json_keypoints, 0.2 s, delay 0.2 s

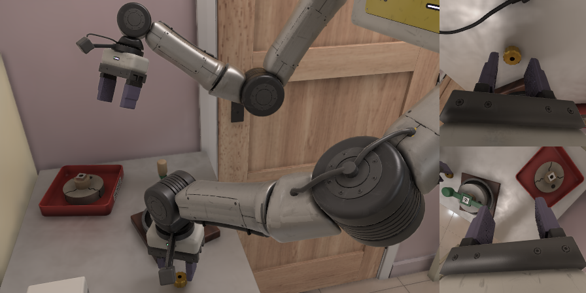R 564 -288 283, 37 29 -88, 61 -79 -1, 62. L 507 11 44, 0 0 -100, 86 -52 0, 41. Base. Camera 592 510 611, -28 -82 -51, -95 32 0
{"right": {"points": [520.2, -323.3, 389.0, 539.0, -255.9, 283.2, 589.5, -321.1, 282.8]}, "left": {"points": [507.3, 11.0, 163.9, 533.7, -5.1, 44.0, 481.3, 26.4, 43.8]}, "base": [0.0, 0.0, 0.000]}

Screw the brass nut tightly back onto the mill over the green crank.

{"right": {"points": [520.1, -323.5, 389.0, 538.9, -256.0, 283.2, 589.4, -321.2, 282.8]}, "left": {"points": [506.4, 11.4, 136.6, 532.8, -4.7, 16.7, 480.5, 26.9, 16.6]}, "base": [-0.2, 0.0, 0.000]}
